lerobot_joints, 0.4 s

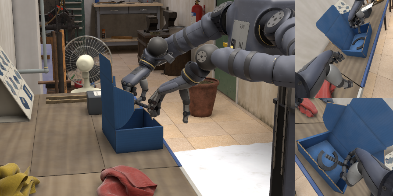R joints 53 38 -66 125 35 -85 56, 466 -77 929, 0 0 -100, 95 33 0, 0, tips 17 37 105, 19 56 108, 7 45 63, -10 43 56, -22 42 51. L joints 42 75 -50 135 66 -52 16, 419 203 967, 6 -6 -100, -73 68 -9, 79, tips 15 0 124, 21 -94 125, 4 -94 126, -13 -95 122, -27 -94 107. Torso joints 708. Base. Camera 817 1547 1372, -23 -94 -24, -97 24 0
{"right_j1.pos": 52.6, "right_j2.pos": 38.3, "right_j3.pos": -65.7, "right_j4.pos": 125.4, "right_j5.pos": 34.7, "right_j6.pos": -84.6, "right_j7.pos": 55.7, "right_grip.pos": 0, "right_thumb_x.pos": 17.2, "right_thumb_y.pos": 37.4, "right_thumb_z.pos": 104.8, "right_index_x.pos": 18.6, "right_index_y.pos": 56.2, "right_index_z.pos": 107.5, "right_middle_x.pos": 6.5, "right_middle_y.pos": 45.0, "right_middle_z.pos": 62.7, "right_ring_x.pos": -10.4, "right_ring_y.pos": 42.8, "right_ring_z.pos": 55.9, "right_little_x.pos": -21.8, "right_little_y.pos": 41.6, "right_little_z.pos": 51.3, "left_j1.pos": 42.2, "left_j2.pos": 74.8, "left_j3.pos": -50.4, "left_j4.pos": 134.5, "left_j5.pos": 66.4, "left_j6.pos": -52.0, "left_j7.pos": 15.6, "left_grip.pos": 83, "left_thumb_x.pos": 15.0, "left_thumb_y.pos": 0.2, "left_thumb_z.pos": 124.4, "left_index_x.pos": 20.7, "left_index_y.pos": -94.2, "left_index_z.pos": 125.2, "left_middle_x.pos": 3.8, "left_middle_y.pos": -94.0, "left_middle_z.pos": 125.5, "left_ring_x.pos": -13.0, "left_ring_y.pos": -94.9, "left_ring_z.pos": 121.6, "left_little_x.pos": -27.2, "left_little_y.pos": -94.3, "left_little_z.pos": 107.3, "t1.pos": 708.4, "forward.pos": 0.0, "left.pos": 0.0, "turn_left.pos": 0.0}

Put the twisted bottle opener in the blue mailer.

{"right_j1.pos": 49.9, "right_j2.pos": 30.5, "right_j3.pos": -69.9, "right_j4.pos": 117.1, "right_j5.pos": 27.7, "right_j6.pos": -81.0, "right_j7.pos": 55.6, "right_grip.pos": 0, "right_thumb_x.pos": 22.1, "right_thumb_y.pos": 61.4, "right_thumb_z.pos": 88.8, "right_index_x.pos": 25.9, "right_index_y.pos": 30.2, "right_index_z.pos": 84.6, "right_middle_x.pos": 6.6, "right_middle_y.pos": 45.0, "right_middle_z.pos": 62.6, "right_ring_x.pos": -10.6, "right_ring_y.pos": 43.1, "right_ring_z.pos": 55.7, "right_little_x.pos": -21.1, "right_little_y.pos": 40.7, "right_little_z.pos": 51.9, "left_j1.pos": 42.2, "left_j2.pos": 74.7, "left_j3.pos": -50.4, "left_j4.pos": 134.6, "left_j5.pos": 66.3, "left_j6.pos": -52.0, "left_j7.pos": 15.8, "left_grip.pos": 83, "left_thumb_x.pos": 15.2, "left_thumb_y.pos": 0.4, "left_thumb_z.pos": 124.3, "left_index_x.pos": 20.7, "left_index_y.pos": -94.2, "left_index_z.pos": 125.2, "left_middle_x.pos": 4.5, "left_middle_y.pos": -94.2, "left_middle_z.pos": 125.4, "left_ring_x.pos": -13.0, "left_ring_y.pos": -95.0, "left_ring_z.pos": 121.6, "left_little_x.pos": -27.5, "left_little_y.pos": -95.7, "left_little_z.pos": 106.6, "t1.pos": 708.4, "forward.pos": 0.0, "left.pos": 0.0, "turn_left.pos": 0.0}
